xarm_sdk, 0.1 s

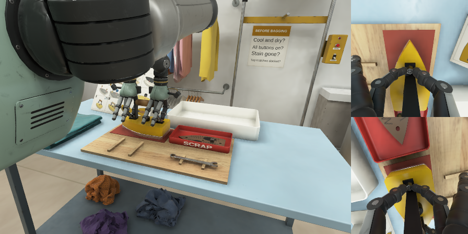R 620 -92 96, 0 0 -100, -98 19 0, 9, tips 0 -14 144, 23 96 134, 0 12 146, -23 95 135. L 622 53 95, 1 -1 -100, 99 -10 1, 9, tips 0 15 144, 23 -95 135, 0 -12 145, -23 -95 135. Base. Camera -168 -405 417, 89 28 -35, 31 -95 3
right.set_servo_cartesian([619.8, -92.3, 96.2, 179.9, -0.1, -100.9])
right.set_gripper_position(58)
right.move_thumb(0.0, -14.3, 144.3)
right.move_index(23.0, 96.5, 134.4)
right.move_middle(0.0, 11.9, 146.0)
right.move_ring(-23.0, 95.3, 135.3)
left.set_servo_cartesian([622.3, 53.0, 94.9, 179.5, 0.5, 84.2])
left.set_gripper_position(59)
left.move_thumb(0.0, 14.8, 144.2)
left.move_index(23.0, -95.5, 135.2)
left.move_middle(0.0, -11.7, 145.4)
left.move_ring(-23.0, -94.7, 135.4)
base.move(0.0, 0.0, 0.0)

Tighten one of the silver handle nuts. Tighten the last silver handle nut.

right.set_servo_cartesian([620.3, -92.4, 96.5, 179.8, -0.2, -121.9])
right.set_gripper_position(0)
right.move_thumb(0.0, -6.6, 141.4)
right.move_index(23.0, 90.0, 139.4)
right.move_middle(0.0, -1.7, 140.1)
right.move_ring(-23.0, 88.5, 140.0)
left.set_servo_cartesian([622.8, 53.4, 95.5, 179.6, 0.5, 63.7])
left.set_gripper_position(0)
left.move_thumb(0.0, 7.7, 141.7)
left.move_index(23.0, -89.0, 139.7)
left.move_middle(0.0, -0.1, 140.6)
left.move_ring(-23.0, -87.7, 139.4)
base.move(0.0, -0.1, 0.0)
